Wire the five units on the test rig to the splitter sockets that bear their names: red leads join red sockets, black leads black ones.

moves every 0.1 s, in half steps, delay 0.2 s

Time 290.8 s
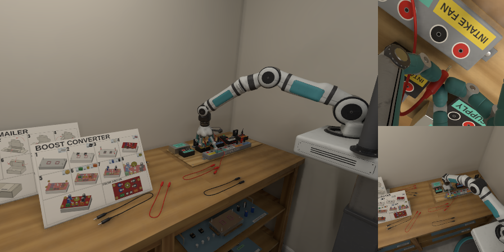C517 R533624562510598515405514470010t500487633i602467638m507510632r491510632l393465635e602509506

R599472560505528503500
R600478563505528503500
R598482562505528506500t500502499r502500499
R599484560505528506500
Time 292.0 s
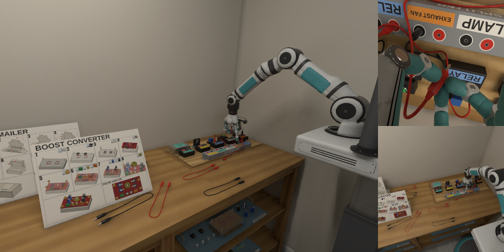C517 R579612592508598519401505515010t500487632i602467638m508510632r492511632l393465635e626488517

R528504516502506501500
R549512528502512504500
R540528523501510503500m500499499r501498499
R519542511502506501500
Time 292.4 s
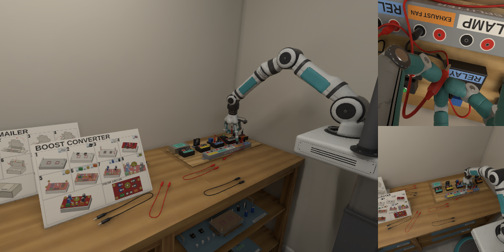C517 R581612593508598519402505517010t500487632i602467638m507510632r492511632l393465635e627488518

R506550502
R503548499500500500500
R503536499
R503520499
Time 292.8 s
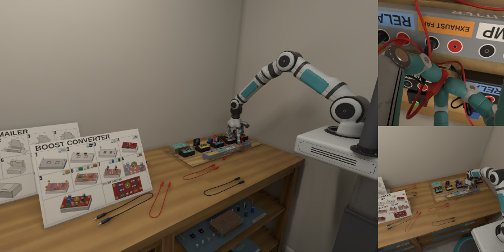C517 R586620596508598520403504522010t500487632i602467638m507510631r492511632l393465635e628492522

R503508499
hold
hold
hold
